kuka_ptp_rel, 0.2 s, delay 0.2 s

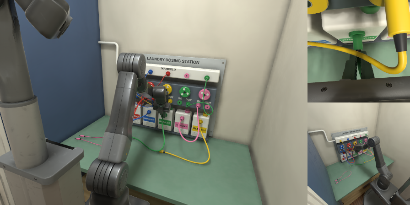R joints -6 40 76 -6 37 11, 713 -7 162, 46 -1 -89, -1 -100 1, 7. Torso joints 416. Base. Camera -346 -300 663, 89 31 -35, 34 -94 4

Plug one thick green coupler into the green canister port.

PTP_REL {A1 0.02, A2 -0.04, A3 0.08, A4 0.01, A5 -0.05, A6 -0.03}
GRIP(29.5)
SET_base({forward -0.3, left 0.1, turn_left 0.03})
